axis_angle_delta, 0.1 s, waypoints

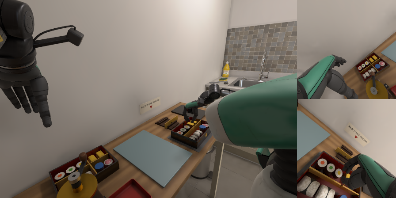R 520 -335 86, 5 -2 -100, 100 7 4, 15, tips 15 32 124, 24 62 125, 7 62 125, -10 40 66, -21 40 59. L 540 301 349, 1 0 -100, -100 0 -1, 96, tips 15 12 123, 21 -106 124, 4 -106 125, -13 -107 122, -28 -104 102. Camera 130 309 488, 71 -61 -34, -66 -75 -5

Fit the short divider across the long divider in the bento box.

right position: 9.0 -0.6 0.1; rotation: -0.64 -0.70 0.32 0.1; thumb: 0.0 0.1 0.0; index: 0.0 0.0 0.0; middle: 0.0 -0.1 0.0; ring: 0.0 0.0 0.0; little: 0.0 -0.1 0.1
left position: 0.1 -0.1 -0.1; rotation: -0.19 0.98 0.02 0.6
